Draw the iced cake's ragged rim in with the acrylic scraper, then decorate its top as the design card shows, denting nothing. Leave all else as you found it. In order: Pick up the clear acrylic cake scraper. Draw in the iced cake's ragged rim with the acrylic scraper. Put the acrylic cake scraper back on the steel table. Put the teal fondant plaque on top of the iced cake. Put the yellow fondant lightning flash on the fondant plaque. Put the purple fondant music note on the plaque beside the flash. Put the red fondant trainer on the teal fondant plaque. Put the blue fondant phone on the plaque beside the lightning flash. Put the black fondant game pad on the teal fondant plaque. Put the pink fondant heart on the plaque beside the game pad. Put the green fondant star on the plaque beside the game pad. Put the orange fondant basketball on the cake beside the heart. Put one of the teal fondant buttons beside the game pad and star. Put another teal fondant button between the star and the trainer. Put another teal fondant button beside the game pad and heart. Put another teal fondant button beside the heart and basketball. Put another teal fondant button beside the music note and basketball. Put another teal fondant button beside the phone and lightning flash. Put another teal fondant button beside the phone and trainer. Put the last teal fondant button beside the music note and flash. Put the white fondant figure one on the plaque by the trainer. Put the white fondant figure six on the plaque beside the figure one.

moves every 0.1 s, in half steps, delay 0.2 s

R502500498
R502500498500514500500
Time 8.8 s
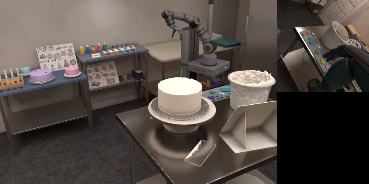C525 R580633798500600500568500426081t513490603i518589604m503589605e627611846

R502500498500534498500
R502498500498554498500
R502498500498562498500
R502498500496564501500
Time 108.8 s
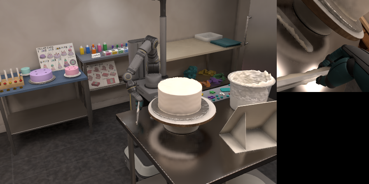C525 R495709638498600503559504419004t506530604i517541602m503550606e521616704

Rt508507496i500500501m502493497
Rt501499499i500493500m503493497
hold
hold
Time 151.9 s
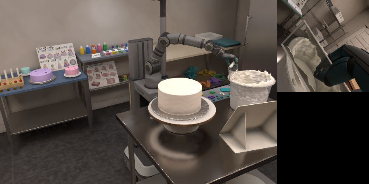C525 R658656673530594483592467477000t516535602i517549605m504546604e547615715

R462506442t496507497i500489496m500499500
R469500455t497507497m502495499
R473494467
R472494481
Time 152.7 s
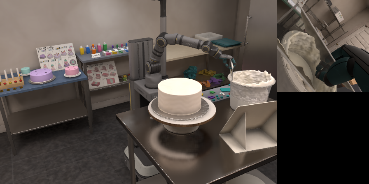C525 R650656666529594483592467478000t514537601i517550606m503551607e542614713

R521508524m500492496
R530504541
R535500554t501509496i500491497m501495497
R533498555
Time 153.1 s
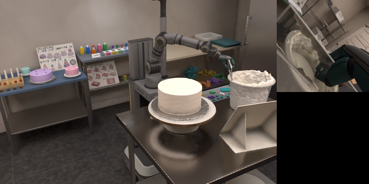C525 R650658667529594483592468477000t514536602i517548605m503549605e542614714

R530498549
R521488535
R514478522
R506460509
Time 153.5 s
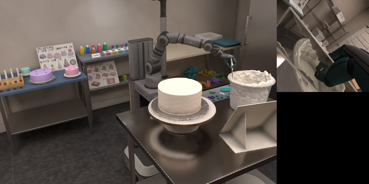C525 R657658677529594483592468477000t514535602i518548605m504548605e546614717

R498454500
R497462496
R495480497
hold
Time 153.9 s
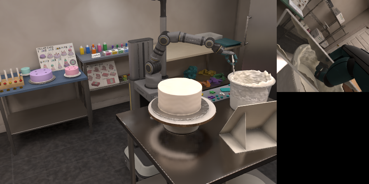C525 R659652680529594483592468477000t514535602i518548605m504548604e547614719

R498498498
hold
B500501500
B498509500
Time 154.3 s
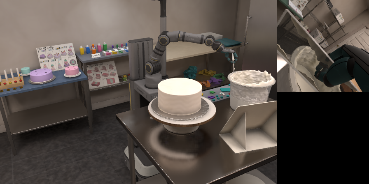C525 R658650680529594483592468477000t514535602i518548605m504548604e547613719

B495523500
B492539500
B490551500
B489555500
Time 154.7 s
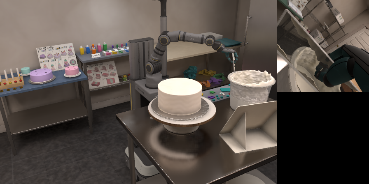C525 R661650681529594483592467477000t514535602i518548605m504548604e550613721

B489552499
B491542499
B495528500
hold
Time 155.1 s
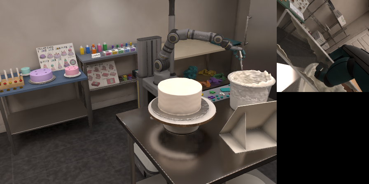C525 R679650694529594483592468477000t514535602i518548605m504548604e567614733

hold
hold
hold
hold
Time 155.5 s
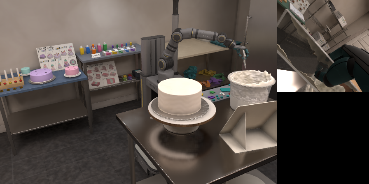C525 R684650698529594483592468477000t514535602i518548605m504548604e572613737

hold
hold
R475494489500500498500
R451490477499502496500
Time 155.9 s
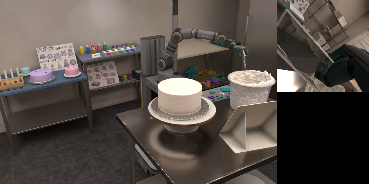C525 R684650698529594483592468477000t514535602i518548605m504548604e573614737

R415486464499504494500
R393482456500506492500
R373480445500508492500
R357480438498508490500
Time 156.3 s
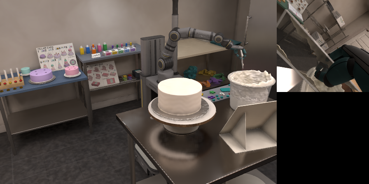C525 R678649695531593482591466476000t514535602i518548605m504548604e567611739

R350480434498508490500
R346478434498508488500
R348478434497508486500
R346480434497508486500
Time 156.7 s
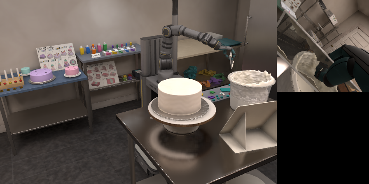C525 R654646685535591480588460472000t514535602i518548605m504548604e558608753

R346484434498508488500
R346486432498508488500
R346490434498508488500
R346492432498508488500
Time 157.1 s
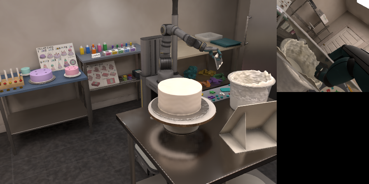C525 R628643674541588476582453469000t514535602i518548605m504548604e556608762

R346496434496508489500
R346498434496508489500
R346498434496508489500
R346500434498510488500
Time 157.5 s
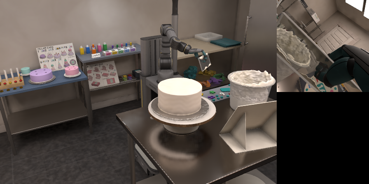C525 R601641662546584472577446466000t514535602i518548605m504548604e554607759

R346502434496510489500
R349504436496510489500
R349502436496508489500
R351502436496508489500
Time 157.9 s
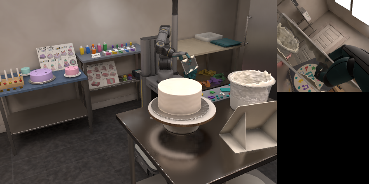C525 R574641651551580467571440464000t514535602i518548605m504548604e550608748

R355502437496508489500
R362504441494510491500
R378504449494508491500
R392502456494508491500
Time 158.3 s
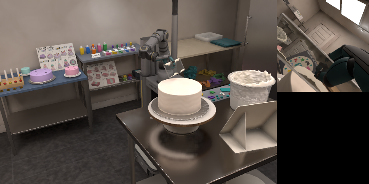C525 R547641640554575462565434462000t514535602i518548605m504548604e541613732

R411502462496506493500
R431500469497506494500
R460500481
R482500491
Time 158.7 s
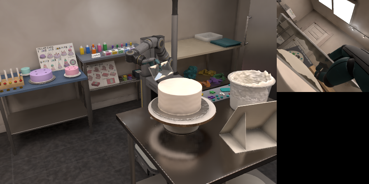C525 R527641632556571458560430461000t514535602i518548605m504548604e531622721

hold
hold
hold
hold
